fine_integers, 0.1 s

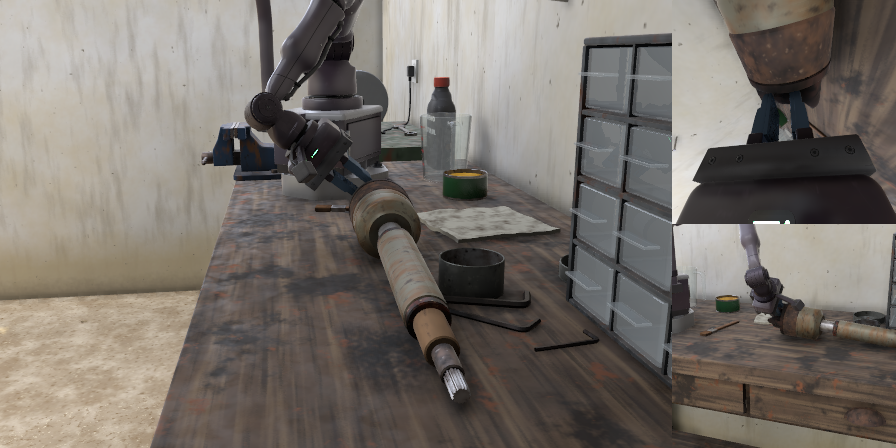R 214 -357 974, 65 42 -63, -58 -25 -77, 17. Camera 625 -1290 1169, -42 87 -25, 90 43 -2
21430,-35663,97394,-19522,12009,-4705,1714

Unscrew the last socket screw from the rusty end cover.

21473,-35646,97242,-18493,11435,-5292,1714
